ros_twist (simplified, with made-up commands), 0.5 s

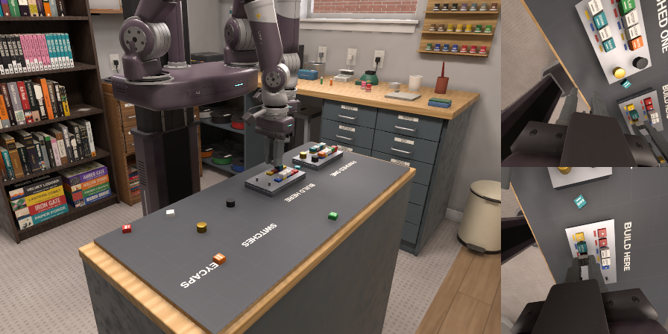R 371 -27 914, 1 1 -100, 100 -1 1, 17. L 293 123 926, 0 0 -100, 79 -62 0, 27. Base. Camera 917 -755 1283, -60 69 -40, 75 66 1

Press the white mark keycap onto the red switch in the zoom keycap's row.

right_twist: {linear: {x: 0.000, y: 0.000, z: -0.032}, angular: {x: 0.00, y: 0.00, z: 0.00}}
right_gripper: {position: 0.000}
left_twist: {linear: {x: 0.000, y: 0.000, z: 0.000}, angular: {x: 0.00, y: 0.00, z: 0.00}}
left_gripper: {position: 0.027}
cmd_vel: {linear: {x: 0.000, y: 0.000}, angular: {z: 0.000}}
